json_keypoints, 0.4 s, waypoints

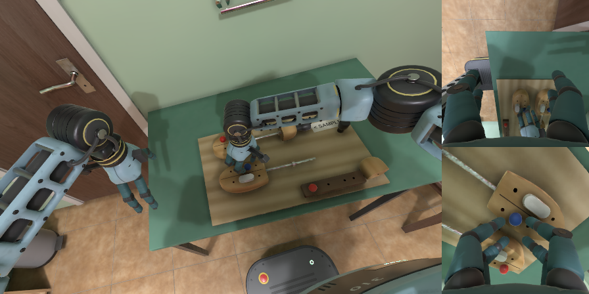R 467 73 77, 1 0 -100, -53 85 0, 31, tips 19 -23 131, 19 24 131, -19 19 130, -19 -18 130. L 423 331 230, 0 0 -100, 100 -8 0, 112, tips 19 66 131, 19 -66 131, -19 -66 131, -19 66 131. Base. Camera 166 136 677, 53 -1 -85, -27 -95 -15
{"right": {"points": [466.7, 72.7, 196.6, 480.8, 51.0, 76.7, 454.0, 94.4, 76.5], "thumb": [18.6, -23.4, 131.1], "index": [18.6, 23.9, 131.4], "middle": [-18.6, 19.1, 130.1], "ring": [-18.6, -18.5, 130.0]}, "left": {"points": [422.6, 330.9, 349.7, 488.4, 326.2, 229.8, 357.1, 336.1, 229.6], "thumb": [18.6, 66.1, 131.0], "index": [18.6, -66.1, 131.0], "middle": [-18.6, -66.1, 131.0], "ring": [-18.6, 66.1, 131.0]}, "base": [0.0, 0.0, 0.000]}

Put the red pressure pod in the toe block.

{"right": {"points": [377.6, -46.3, 208.1, 393.8, -65.7, 88.2, 361.4, -27.9, 88.0], "thumb": [18.6, -23.1, 131.0], "index": [18.6, 22.8, 131.4], "middle": [-18.6, 22.3, 130.8], "ring": [-18.6, -22.8, 131.0]}, "left": {"points": [422.5, 330.7, 349.9, 488.3, 326.0, 230.0, 357.0, 335.9, 229.8]}, "base": [-0.1, -0.2, 0.000]}
